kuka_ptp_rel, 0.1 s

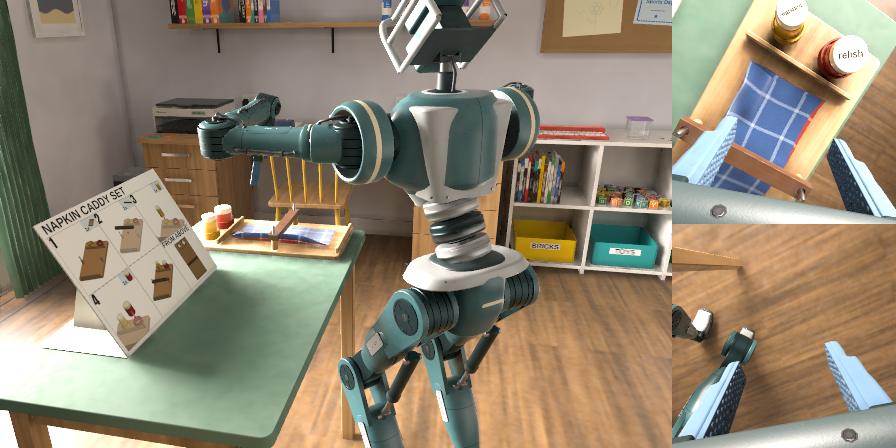R joints 95 52 -96 117 -88 87 26, 403 -201 152, 0 0 -100, 63 -78 0, 70. L joints 90 53 -84 100 79 -101 113, 490 302 188, 9 20 -98, 93 -37 1, 79. Torso joints 344. Base. Camera -971 804 611, 83 -43 -35, -47 -88 -1

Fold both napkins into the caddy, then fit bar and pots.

END
